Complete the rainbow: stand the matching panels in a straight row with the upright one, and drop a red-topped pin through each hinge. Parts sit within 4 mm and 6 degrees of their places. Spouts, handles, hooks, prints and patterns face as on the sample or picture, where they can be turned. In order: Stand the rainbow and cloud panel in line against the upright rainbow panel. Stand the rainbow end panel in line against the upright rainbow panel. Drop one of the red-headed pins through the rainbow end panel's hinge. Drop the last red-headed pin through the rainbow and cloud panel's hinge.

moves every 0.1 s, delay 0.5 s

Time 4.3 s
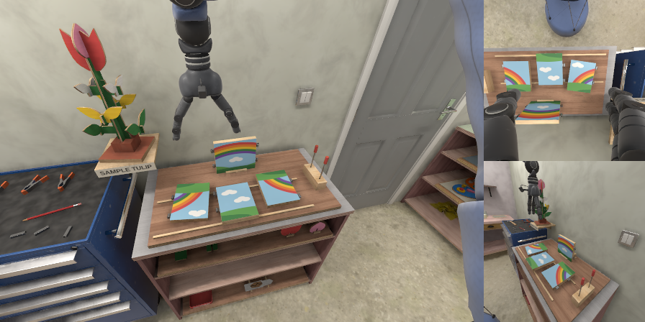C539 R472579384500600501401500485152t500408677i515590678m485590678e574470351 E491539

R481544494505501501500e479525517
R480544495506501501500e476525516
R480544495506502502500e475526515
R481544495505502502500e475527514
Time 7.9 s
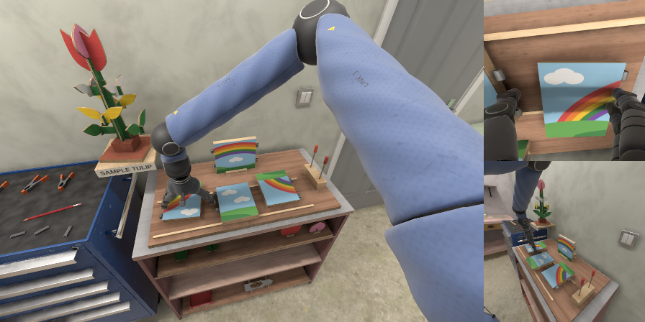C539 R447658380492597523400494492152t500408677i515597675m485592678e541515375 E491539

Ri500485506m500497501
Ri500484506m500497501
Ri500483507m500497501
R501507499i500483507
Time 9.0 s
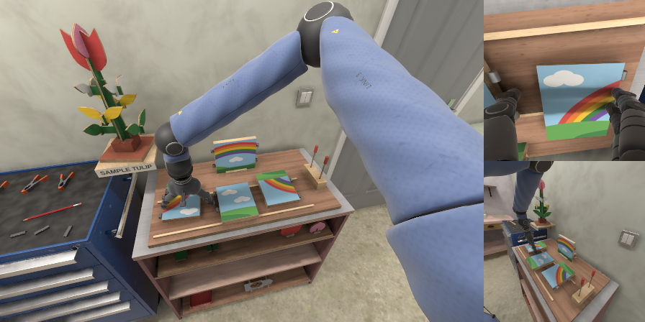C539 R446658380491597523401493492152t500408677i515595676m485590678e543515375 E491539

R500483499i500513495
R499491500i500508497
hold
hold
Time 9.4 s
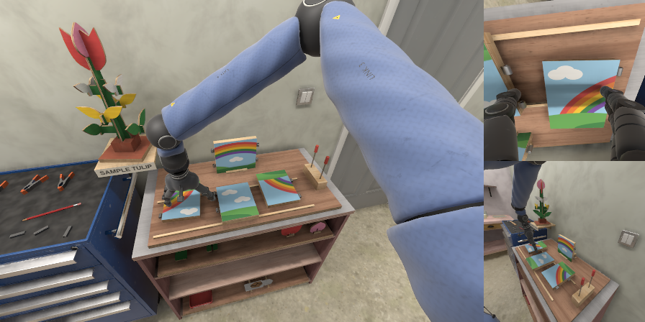C539 R447649379496597524400497492152t500408677i515575683m485590679e541505371 E491539

hold
hold
R500499498500497499500
R500499497500494499500
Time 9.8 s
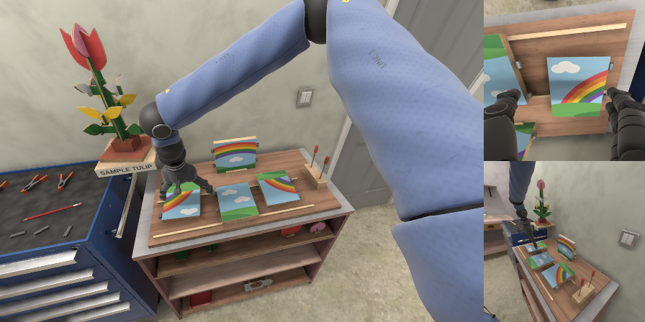C539 R447643379497597524400498492152t500408677i515589679m485590679e541503371 E491539

R499499495501491498500
R499499494501488497500
R499499492501485496500
R499499492501483496500e495494497
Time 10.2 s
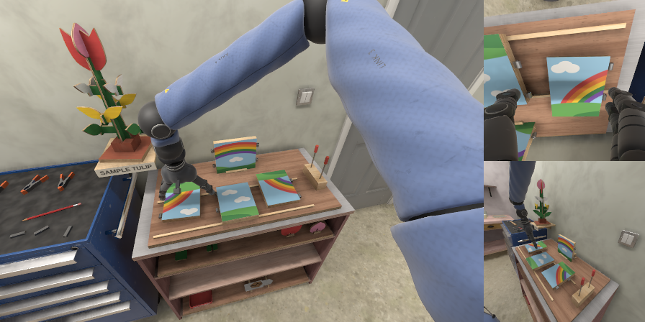C539 R447643379497597524400499491152t500408677i515590678m485590679e541503370 E491539

R499499492501482495500e494492496
R500499492500482495500e495495497
R499500491500482496500e497496498
R499499491501482496500
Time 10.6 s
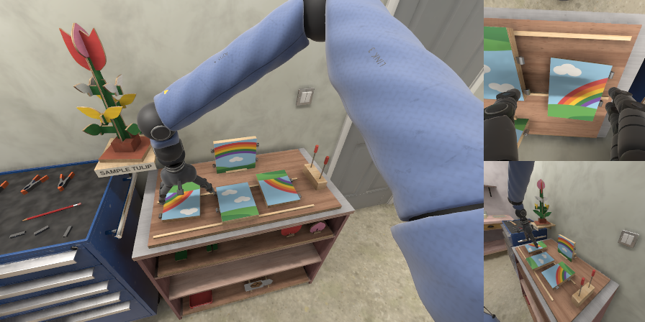C539 R447643377497597524404503473152t500408677i515590678m485590679e540501370 E491539

R500499491501482495500
R499499491501482495500
R499499491501482496500
R499499492500482496500e496495496
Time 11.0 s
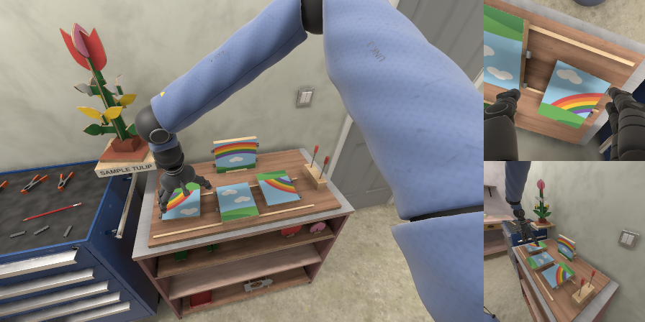C539 R447643374496597524416510447152t500408677i515590678m485590679e538497368 E491539

R500499492500482495500
R499499491501482495500
R498499491501482496500
R499499491501482496500
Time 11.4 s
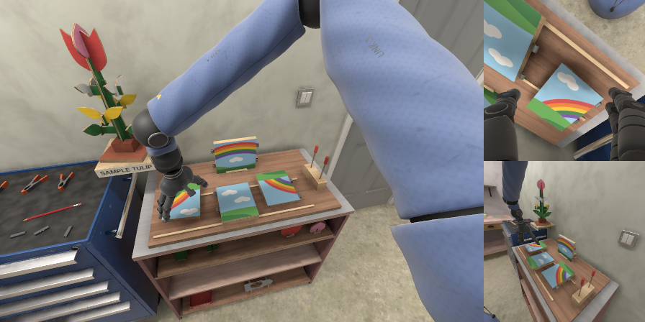C539 R447643370496597525435516426152t500408677i515590678m485590679e536495366 E491539

R499499492501482495500
R498499494501482495500e493494496
R496499496500482496500e494494496
R495499498500482496500e494496496
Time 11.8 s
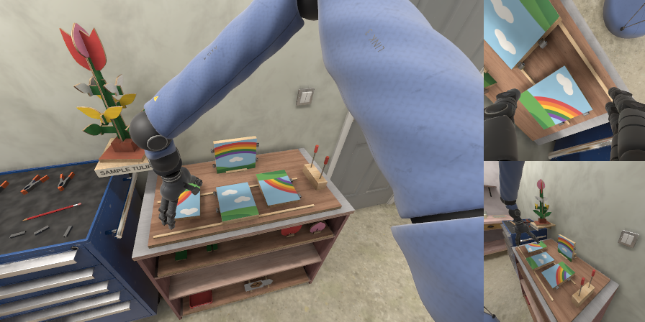C539 R447643367496597525459521411152t500408677i515590678m485590679e533492364 E491539

R494499500501482495500e493498497
R494499501501482495500e493499498
R494499503501482496500e495498498
R495499504501482496500
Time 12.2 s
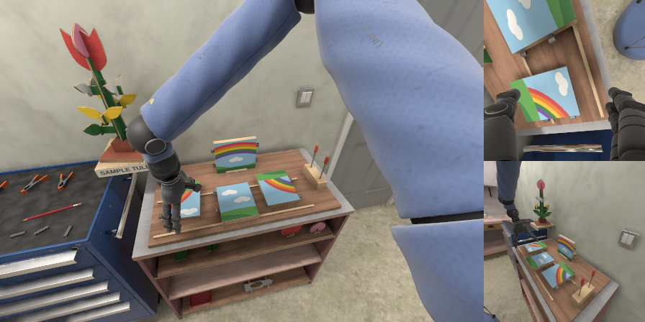C539 R446643365496597524488524404152t500408677i515590678m485590679e530489362 E491539

R496499505501482496500
R497498506501482496500
R497499506501482495500
R497499506501482495500e494496496
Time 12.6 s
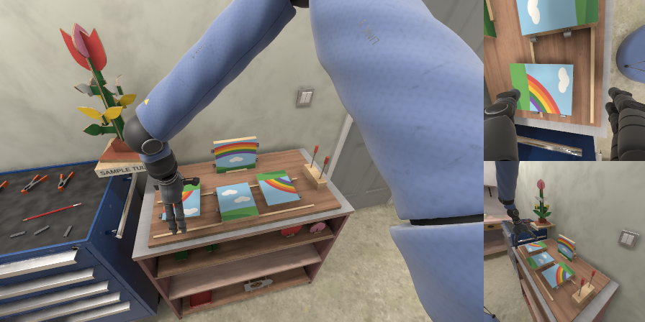C539 R444643366496597524517525405152t500408677i515590678m485590679e527487360 E491539

R497499506501482496500e495496496
R497498506501482496500
R498499506501482496500
R498499507501482496500
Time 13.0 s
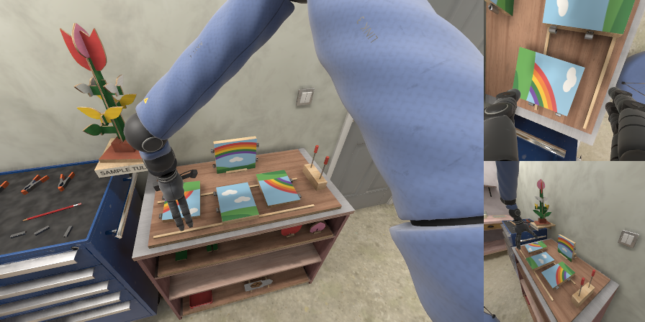C539 R443643369496597524545524414152t500408677i515590678m485590679e525485359 E491539

R497499506501482495500
R497499506501482495500e492496495
R497499506501482496500
R497498506501483496500
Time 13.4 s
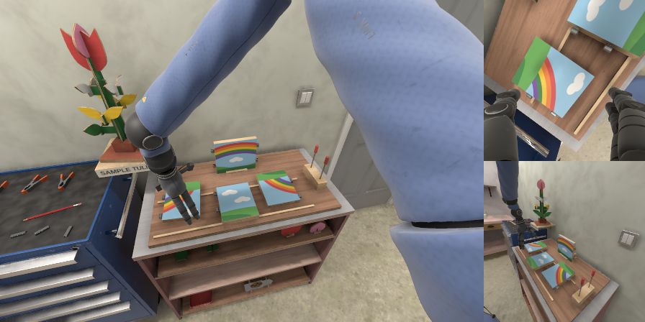C539 R442643372496597524568521430152t500408677i515590678m485590679e523483357 E491539

R497498506501482496500e505509507
R497499506501482496500e508513510
R498500507501482495500e501507504
R498499506502482495500e495500499
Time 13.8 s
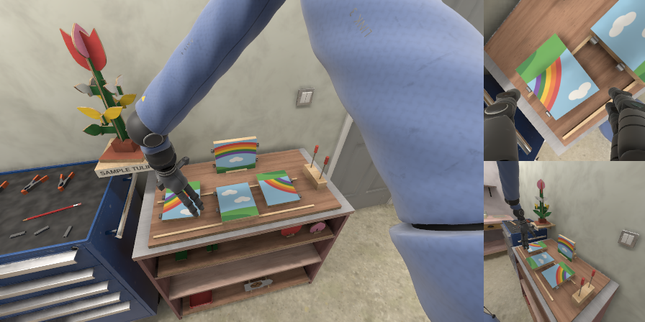C539 R441643375496597524587516453152t500408677i515590678m485590679e521481355 E491539

R497498505502482496500e498502501
R497499505501483496500e507511509
R498500505501485496500e506512509
R498499505501487497500
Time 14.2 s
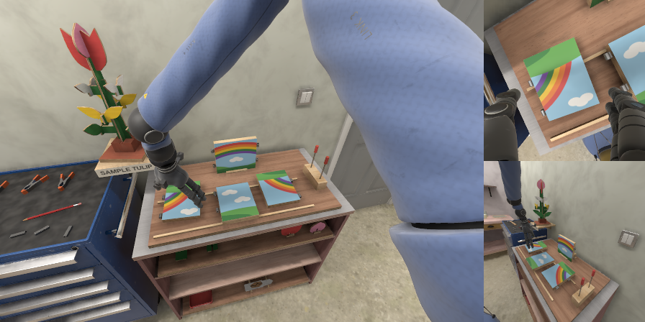C539 R440643378496597524597510479152t500408677i515590678m485590679e522483356 E491539

R498499503501490497500
R498499501500494498500
R499499499500497499500
hold
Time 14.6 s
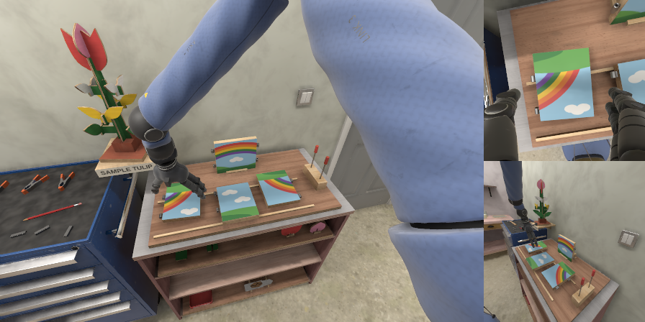C539 R440643381495597525600504505152t500408677i515590678m485590679e523485358 E491539

R499499499
hold
hold
hold
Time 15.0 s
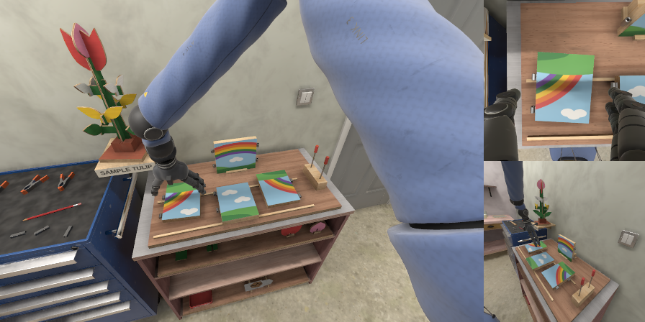C539 R439643383496597525599500516152t500408677i515590678m485590679e522484357 E491539

R499503499
R499508499
R498515499
R497521498e498525514
R497524498501501500500e503534519
R498525500e501532516
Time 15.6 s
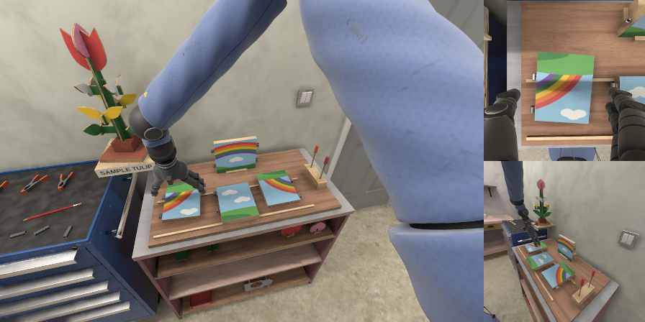C539 R439643383496597525599500516152t500408677i515590678m485590679e522485358 E491539

R499521499e500526512
R499514498e503521511
R499508498e506518510
R499505498e506516508
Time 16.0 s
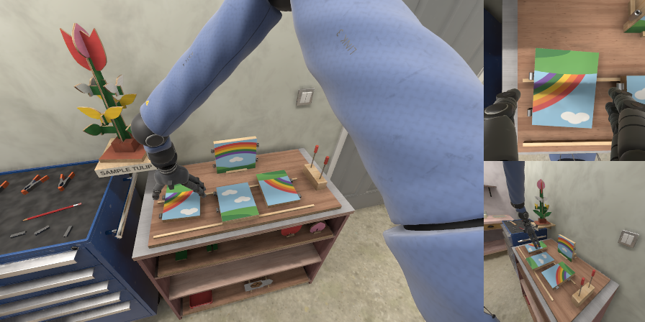C539 R438651383496597525599500516152t500408677i515590678m485590679e521494363 E491539

hold
hold
hold
R500499499
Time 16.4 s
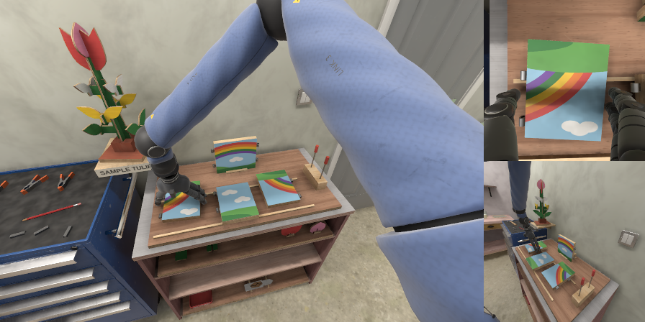C539 R438660382496597525599500515152t500408677i515590678m485590679e522504367 E491539

hold
hold
hold
R499499499t500509500i500492500m500492500
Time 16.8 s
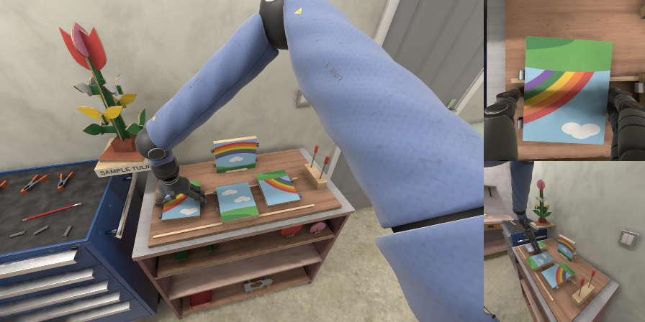C539 R438660382496597525599500515152t500408677i515590678m485590679e523505368 E491539

Rt500512500i500488500m500488500
Rt500511499i500489499m500490499
Rt500509499i500503499m500504499
Rt500508503i500494502m500495502
Rt500519506i500482505m500482505
Rt500528506i500469505m500470505
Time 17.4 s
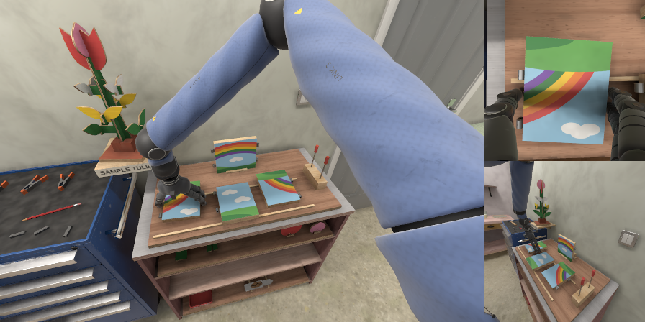C539 R438661383496597525599500515144t500416677i515582679m485582679e523505368 E491539

Rt500529504i500473504m500473504
R499498499t500532503i500472503m500473503
R499495499i500473503m500474503
R499491499501500501500
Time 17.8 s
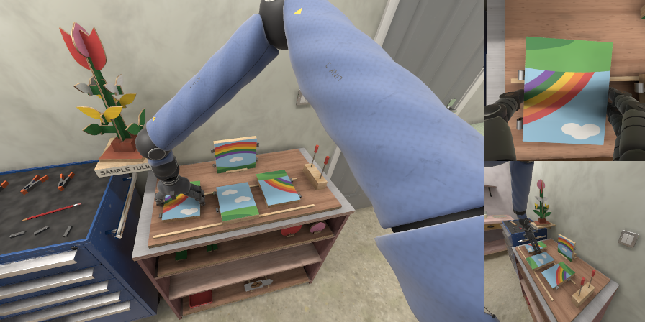C539 R438660383496597525599500515138t500421678i515581679m485581679e523505368 E491539

R500487498502501502500
R501485496502503505500
R501485494503505508500
R502487492505507510500
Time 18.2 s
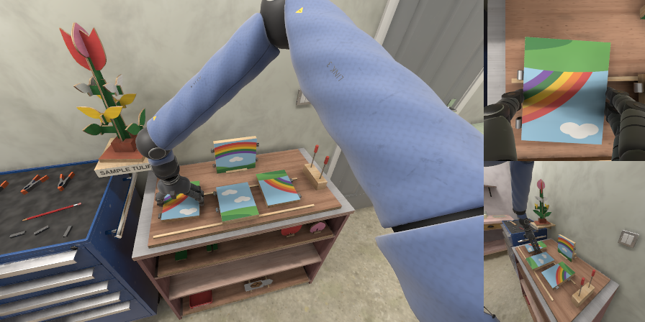C539 R438660382495597525599501515136t500420678i515579679m485579679e523504368 E491539

R502490491505509512500
R503492490504511513500
R503492489503513513500
R503490488502513513500
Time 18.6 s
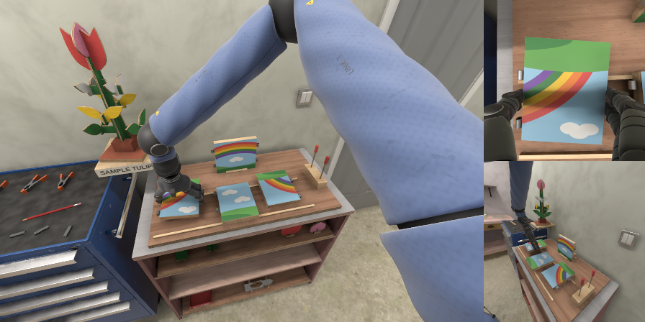C539 R439654381489595529599508511136t500420678i515579679m485579679e530501368 E491539

R503490487501513513500e515502503
R503490486501513513500e513503503
R503489486500513513500e513505503
R503490486500513512500
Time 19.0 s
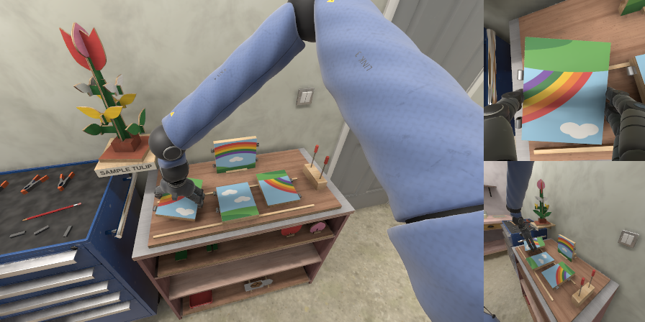C539 R440650378477590538596527495136t500420678i515579679m485579679e538502370 E491539

R503489486500513512500
R503489485499514513500
R504488485498513513500
R504488484498513513500
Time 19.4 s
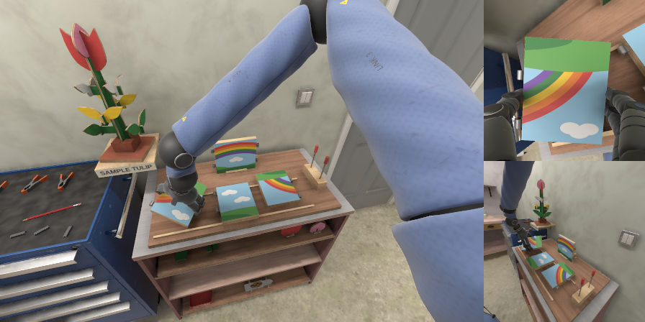C539 R441646372468584544586546477136t500420678i515579679m485579679e544503371 E491539

R504488483499513513500
R503488485499513512500e488496497
R502488488498513512500e489495497
R502488494498513513500e494497498
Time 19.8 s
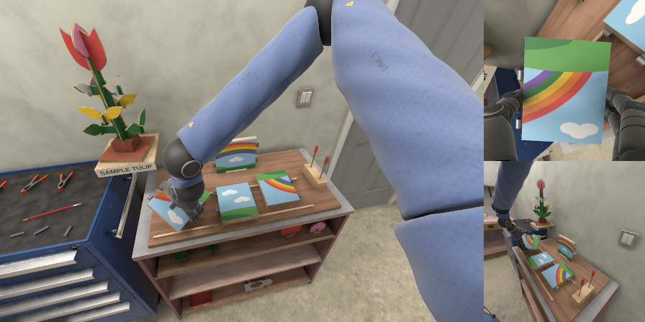C539 R443642367461577550568560459136t500420678i515579679m485579679e546504372 E491539

R502489501498513513500e499500500
R501489508498513513500e505503502
R499490514498512514500e510505503
R499490518498512514500e513507504
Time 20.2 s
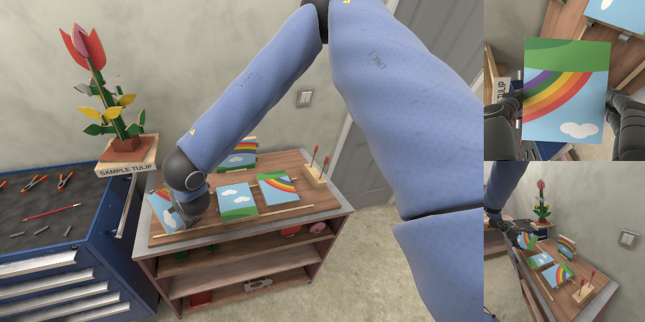C539 R444637361457571556545571446136t500420678i515579679m485579679e542502370 E491539

R499490519498512513500
R499489519498512514500
R499489519498512514500
R499490519499511514500
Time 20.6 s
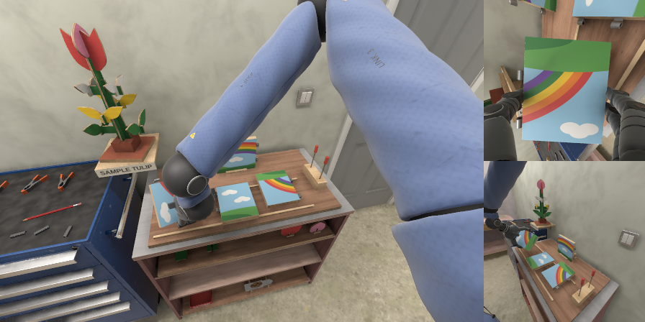C539 R445632365454564562518575436136t500420678i515579679m485579679e542502371 E491539

R498489520499511514500e512509504
R499489520498511515500e512508503
R499489520498511515500
R498491521498511515500
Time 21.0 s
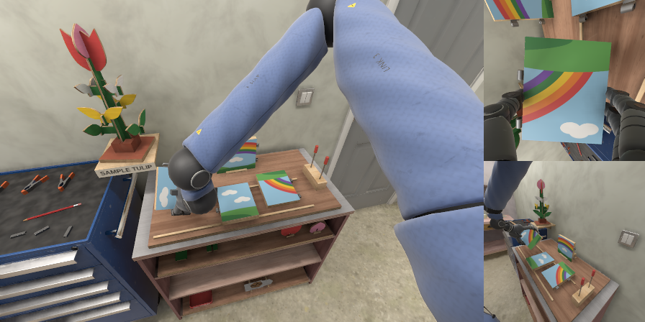C539 R445628374453556568489573432136t500420678i515579679m485579679e548505372 E491539

R497495522499511515500
R496500522499510515500e509523507
R495504522499510515500e511525507
R495507522499510516500e510529508
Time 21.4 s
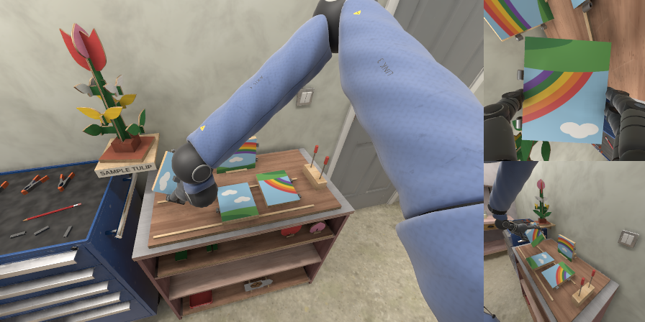C539 R445623384454548574462565434136t500420678i515579679m485579679e552509374 E491539

R494510522499510516500e509527506
R494511523499509516500e504519505
R493511523500509516500e496509501
R493510523500508516500e487498500
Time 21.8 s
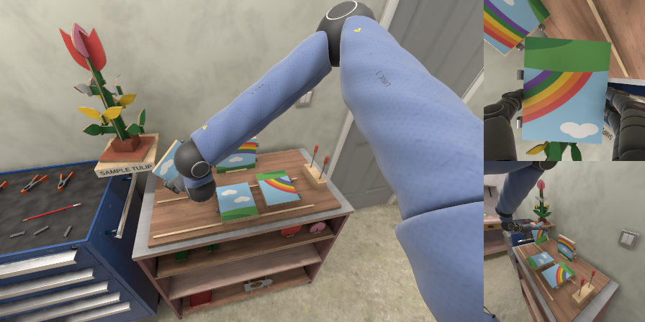C539 R443623395456540581438551441136t500420678i515579679m485579679e556518377 E491539

R492511523500508517500
R492511524500507517500
R493512524500506515500
R493511521500505513500
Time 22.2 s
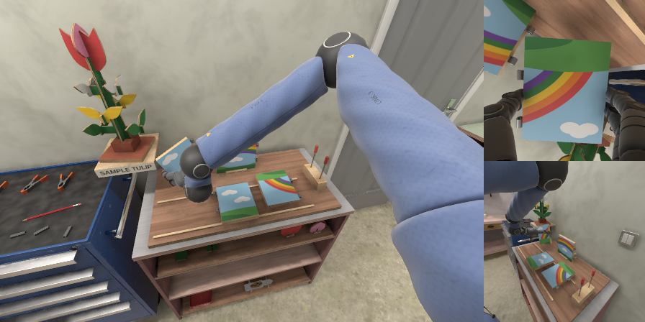C539 R441628407460531586419532451136t500420678i515579679m485579679e558530379 E491539

R495511516500504510500
R497509511500502506500
R498506506500501502500
R498502501
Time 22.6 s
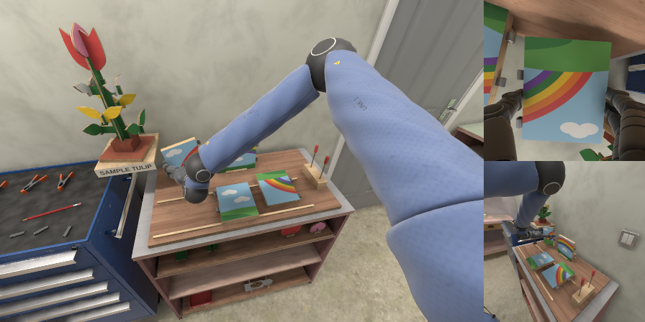C539 R438634419464522591408510461136t500420678i515579679m485579679e550530379 E491539

hold
R499499499500500500500
Rt500531503i500472503m500473503
hold
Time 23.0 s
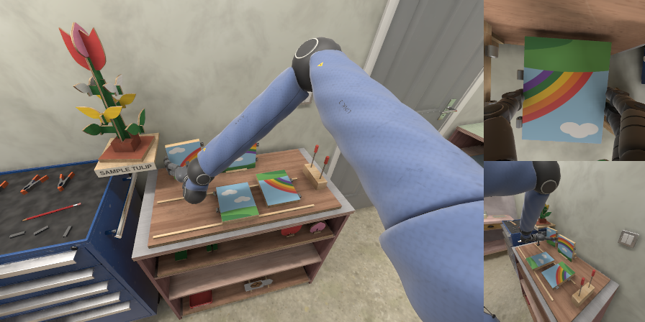C539 R437638424466518592406500465136t500420678i515579679m485579679e544531379 E491539

hold
R499500499
R499502499
R499504498
R499505498
